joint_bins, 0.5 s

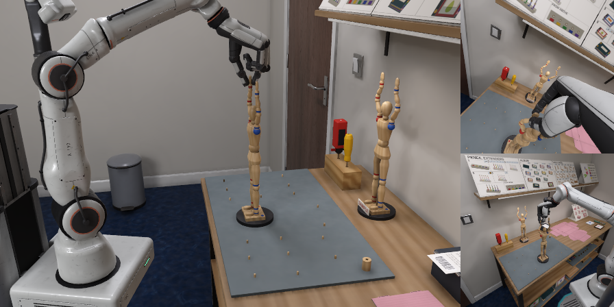R joints -42 -6 77 -38 84 9, 473 341 448, 2 15 -99, 98 20 4, 0, tips 22 52 176, 23 77 178, 9 62 104, -14 57 93, -30 56 84. Torso joints 383. Camera 626 -925 697, -16 92 -35, 99 16 -3

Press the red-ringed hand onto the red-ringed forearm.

128 128 128 128 128 128 0 128 130 128 129 126 128 128 128 123 128 129 123 128 129 124 128
